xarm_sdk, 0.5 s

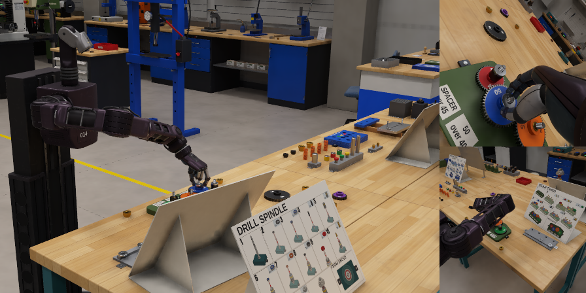R 537 91 936, 1 1 -100, 99 14 1, 22, tips 13 22 104, 20 57 105, 5 56 105, -9 35 47, -18 35 43. Base. Camera 1416 -1662 1671, -40 87 -29, 91 42 2
arm.set_servo_cartesian([537.2, 91.4, 936.2, 179.6, -0.6, 98.3])
arm.set_gripper_position(234)
arm.move_thumb(12.9, 21.6, 104.3)
arm.move_index(20.2, 56.7, 105.1)
arm.move_middle(5.4, 56.0, 104.9)
arm.move_ring(-8.8, 35.0, 46.9)
arm.move_little(-18.4, 35.5, 42.7)
base.move(0.0, 0.0, 0.0)

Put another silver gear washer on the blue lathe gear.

arm.set_servo_cartesian([536.9, 91.3, 930.5, 179.3, -1.2, 98.2])
arm.set_gripper_position(282)
arm.move_thumb(13.0, 18.4, 104.2)
arm.move_index(20.2, 60.0, 105.1)
arm.move_middle(5.4, 59.3, 104.9)
arm.move_ring(-8.8, 34.2, 46.9)
arm.move_little(-18.0, 35.5, 42.6)
base.move(0.1, 0.1, 0.0)
